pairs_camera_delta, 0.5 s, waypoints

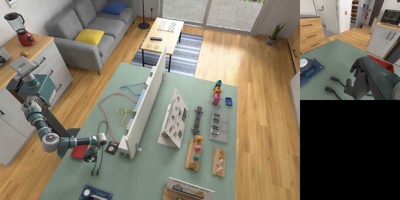R -447 472 1354, 3 92 40, -100 2 3, 10, tips 17 29 107, 18 65 108, 6 43 74, -10 40 66, -22 39 60. Base. Camera 2289, -1 -60 -80

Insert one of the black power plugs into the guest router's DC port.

position x=+5 y=+95 z=+25 rotation rx=-0.7 ry=+2.4 rz=-4.6 grip=-1 thumb thumb_x=+0 thumb_y=+0 thumb_z=+0 index index_x=+0 index_y=+0 index_z=+0 middle middle_x=+0 middle_y=+0 middle_z=+0 ring ring_x=+0 ring_y=+0 ring_z=-1 little little_x=+0 little_y=+0 little_z=+0 | base forward=+0 left=+0 turn_left=+0.0
